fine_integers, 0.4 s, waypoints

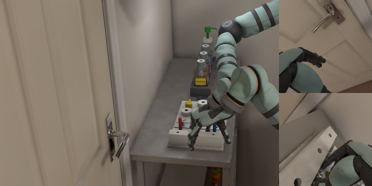R 472 -14 35, -2 -9 -100, 97 -26 0, 12, tips 12 22 104, 12 57 105, 6 37 62. L 490 293 190, 0 0 -100, -100 -9 0, 81, tips 13 10 103, 18 -89 104, 3 -89 105. Base. Camera 649 1265 828, 2 -90 -44, -100 2 -7
47238,-1406,3480,24442,18815,-1113,1218,1196,2206,10418,1248,5680,10522,558,3687,6193,49027,29302,19044,-23145,21222,90,8060,1278,1030,10333,1779,-8898,10428,344,-8947,10526,0,0,0

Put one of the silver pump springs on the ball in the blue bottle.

47238,-1400,3429,24449,18821,-1093,479,1299,2620,10418,1313,5062,10527,555,3688,6204,49052,29297,19021,-23141,21217,117,8060,1278,1030,10333,1779,-8898,10428,344,-8947,10526,-4,1,1
